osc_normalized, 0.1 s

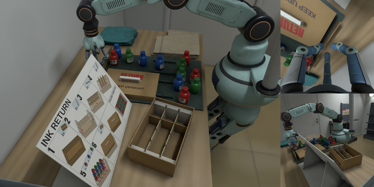R 657 143 129, -2 1 -100, 100 2 -2, 23, tips 0 -19 147, 17 10 146, -17 10 147. Base. Camera 304 932 732, 13 -71 -69, -98 -17 -1

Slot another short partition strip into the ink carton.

[0.010, -0.003, -0.015, 0.005, -0.004, -0.005, 0.68, 0.000, 0.000, 0.000, 0.000, 0.000, 0.000, 0.000, 0.000, 0.000, 0.000, 0.000, 0.000]
